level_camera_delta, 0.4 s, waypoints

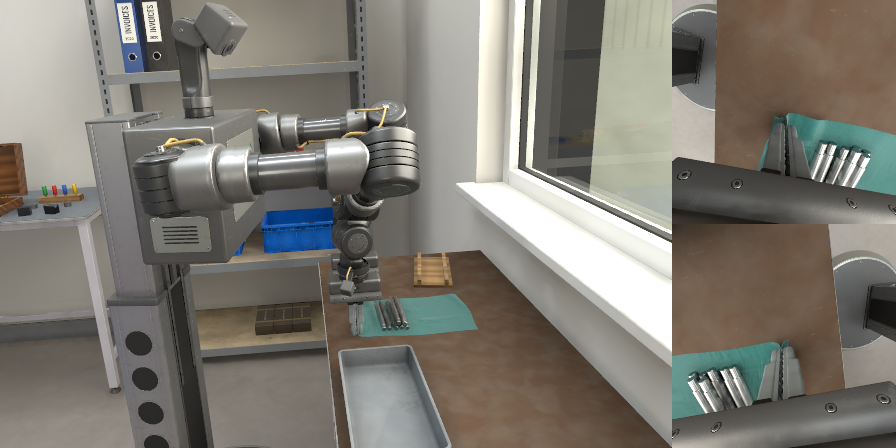R 16 567 1088, 1 100 0, -100 1 -5, 2. L 20 567 1227, 0 100 0, 100 0 4, 2. Base. Camera 581, -1 29 96, 100 5 0

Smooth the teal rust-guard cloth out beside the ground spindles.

R502496500500500500499 L498496500500500500498 B500500500
